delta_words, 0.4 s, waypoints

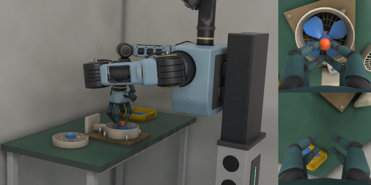R -58 406 2075, 0 100 0, -99 0 -12, 26, tips 19 -21 131, 19 21 131, -19 21 131, -19 -21 131. L -65 467 1879, 1 100 0, -68 0 -74, 19, tips 19 18 130, 19 -17 130, -19 -6 126, -19 6 127. Base. Camera 532, 1 18 98, 100 -4 0

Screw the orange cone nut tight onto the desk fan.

R right 0 tipaway 0 open 1t500500500i500501500m500500500r500500500 L right 21 away 5 cw 65 close 15t500485494i500523490m500510495r500490494 B500500500
